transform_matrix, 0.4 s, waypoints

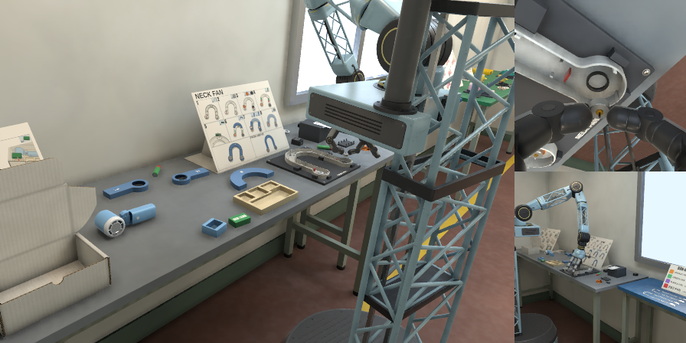R 426 -257 57, -23 12 -97, -70 -71 8, 12, tips 0 -19 158, 30 113 166, 0 16 160, -30 113 166. Base. Camera -572 961 626, 72 -57 -40, -59 -80 7
matrix: 0.681 -0.696 -0.227 0.426 -0.691 -0.714 0.115 -0.257 -0.242 0.078 -0.967 0.057; gripper: 0.012; thumb: 0.000 -0.019 0.158; index: 0.030 0.113 0.166; middle: 0.000 0.016 0.160; ring: -0.030 0.113 0.166
base: 0.000 0.000 0.000

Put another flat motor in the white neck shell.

matrix: 0.693 -0.699 -0.174 0.429 -0.689 -0.714 0.124 -0.260 -0.211 0.034 -0.977 0.041; gripper: 0.000; thumb: 0.000 -0.017 0.157; middle: 0.000 0.014 0.159
